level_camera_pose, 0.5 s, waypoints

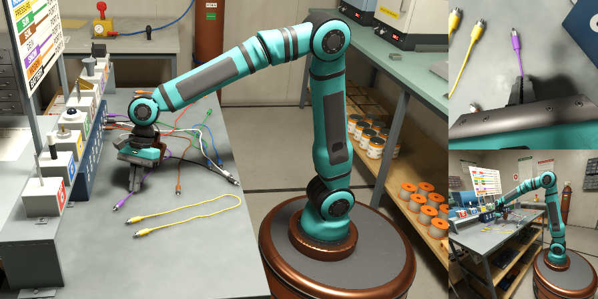R -231 705 967, -13 93 -35, -94 0 35, 3. Base. Camera 1521, 2 51 86, 100 -4 0
R442676492487593465406500535003 B500500500

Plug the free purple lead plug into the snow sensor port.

R442676492487593465406500535000
